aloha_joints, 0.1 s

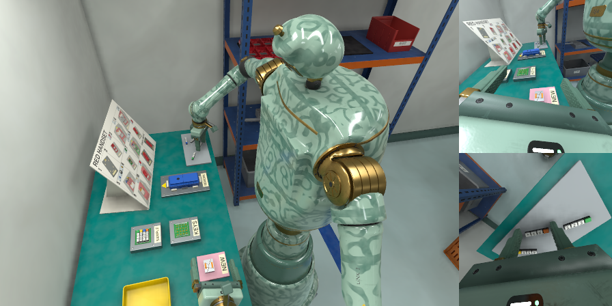R joints -21 72 -11 100 82 -69 67, 268 -501 824, 1 -1 -100, 54 84 0, 58. L joints 9 49 -31 92 -69 79 -148, 345 179 944, -1 -99 -16, -93 7 -36, 110. Torso joints 415. Base. Camera 411 575 1748, -19 -71 -67, -97 25 2
[0.157, 0.849, -0.541, 1.598, -1.211, 1.376, -2.590, 1.00, -0.367, 1.259, -0.186, 1.749, 1.439, -1.206, 1.175, 0.52, 0.415, 0.000, 0.000, 0.000]

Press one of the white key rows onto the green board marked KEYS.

[0.157, 0.849, -0.542, 1.597, -1.211, 1.377, -2.591, 1.00, -0.365, 1.258, -0.187, 1.747, 1.439, -1.207, 1.174, 0.32, 0.415, 0.000, 0.000, 0.000]
